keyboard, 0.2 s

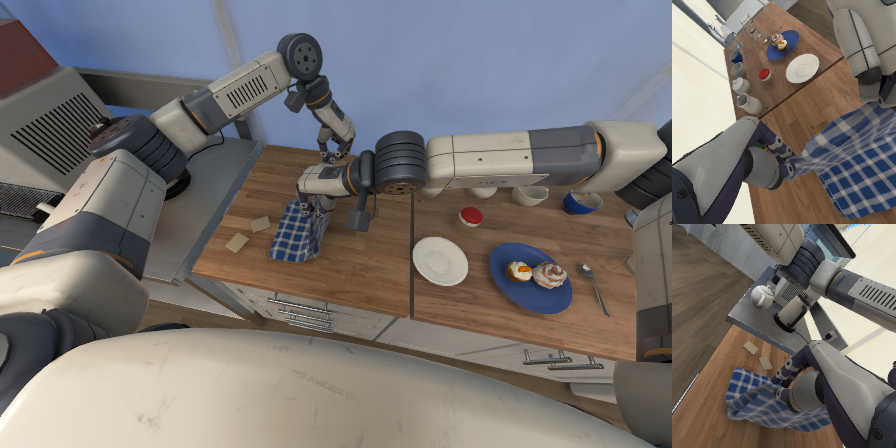R -52 380 293, -22 97 9, -89 -24 38, 1, tips 13 35 125, 24 50 125, 6 52 126, -10 43 56, -22 42 51. L -12 382 464, -22 98 3, -96 -22 14, 0, tips 16 -34 125, 24 -49 125, 6 -48 124, -10 -43 56, -22 -42 51. Base. Camera 589, 0 83 56, 100 0 0

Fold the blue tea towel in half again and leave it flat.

R> d24 f29 s6 x1 L> d23 f29 s6 j2
